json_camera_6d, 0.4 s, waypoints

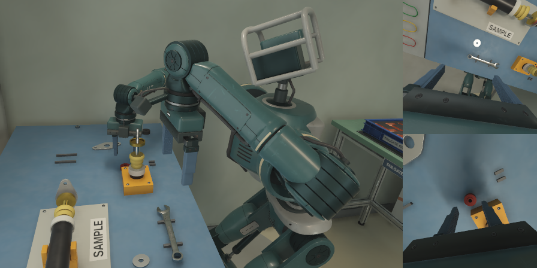R -263 64 1089, -11 90 41, 99 7 9, 54. L -50 57 631, -11 90 42, -40 -43 81, 110. Base. Camera 603, 10 -90 -41
{"right": {"position": [-0.263, 0.064, 1.089], "rotation": [-0.053, -0.421, 0.906, 0.993, 0.075, 0.092], "gripper": 0.054}, "left": {"position": [-0.050, 0.057, 0.631], "rotation": [-0.912, 0.074, -0.404, -0.395, -0.429, 0.812], "gripper": 0.110}, "base": [0.000, 0.000, 0.000]}

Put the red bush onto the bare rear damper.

{"right": {"position": [-0.267, 0.108, 1.108], "rotation": [-0.056, -0.421, 0.905, 0.993, 0.073, 0.096], "gripper": 0.054}, "left": {"position": [-0.050, 0.057, 0.631], "rotation": [-0.912, 0.074, -0.404, -0.395, -0.429, 0.812], "gripper": 0.110}, "base": [0.000, 0.000, 0.000]}
